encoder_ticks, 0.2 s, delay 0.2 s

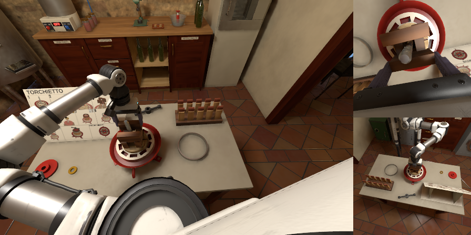R joints -64 96 87 115 79 96 144, 656 55 209, -12 4 -99, 26 97 0, 93. Torso joints 688. Base. Camera 242 -25 694, 60 -21 -77, -33 -95 0
1323,3141,3043,3354,2949,3137,3683,93,688,0,0,2048

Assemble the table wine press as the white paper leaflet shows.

1325,3137,3055,3357,2962,3131,3680,104,688,0,0,2048
